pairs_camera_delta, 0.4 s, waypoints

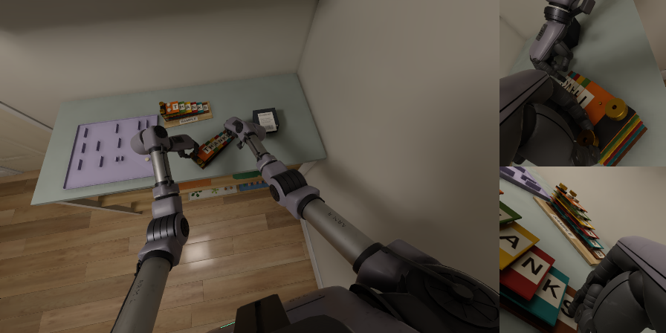R -112 -182 895, -27 13 95, -72 -68 -11, 0, tips 21 43 81, 20 40 121, 5 43 75, -11 40 66, -27 37 60. L -271 -57 783, 0 36 93, -82 53 -20, 15, tips 16 -30 124, 22 -60 125, 5 -60 124, -11 -40 60, -27 -38 55. Base. Head -17 69. Camera 784, 0 -36 -93

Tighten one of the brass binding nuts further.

R: position x=+2 y=+5 z=+4 rotation rx=-0.3 ry=+0.2 rz=-0.2 thumb thumb_x=+0 thumb_y=+1 thumb_z=+0 index index_x=+0 index_y=+1 index_z=+0 middle middle_x=+0 middle_y=+0 middle_z=+0 ring ring_x=+0 ring_y=+0 ring_z=+0 little little_x=+0 little_y=+0 little_z=+0 | L: position x=+1 y=+1 z=-1 rotation rx=+0.1 ry=+6.4 rz=+15.7 grip=-14 thumb thumb_x=+2 thumb_y=-36 thumb_z=-17 index index_x=-1 index_y=+19 index_z=-8 middle middle_x=+0 middle_y=+17 middle_z=-9 ring ring_x=+0 ring_y=-1 ring_z=-4 little little_x=+0 little_y=-1 little_z=-3 | base forward=+0 left=+0 turn_left=+0.0 | head pan=+0.1 tilt=+0.0
